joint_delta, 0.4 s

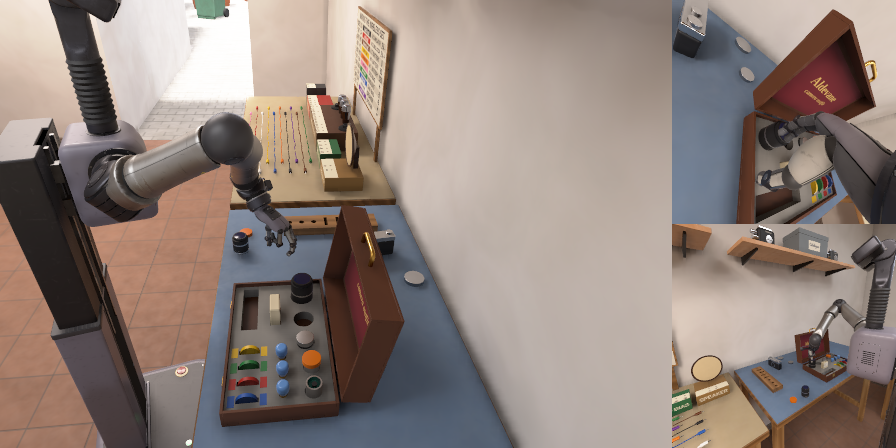R joints 128 30 39 131 76 81 -34, 400 -148 140, -3 -7 -100, 59 -80 3, 55, tips 12 5 105, 20 73 105, 6 73 105, -8 34 55. Torso joints 832. Base. Camera 195 -1010 803, 32 77 -56, 93 -36 4

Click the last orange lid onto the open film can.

R432344602465472472473500t500500500i500500500m500500500r500500500 B500500500
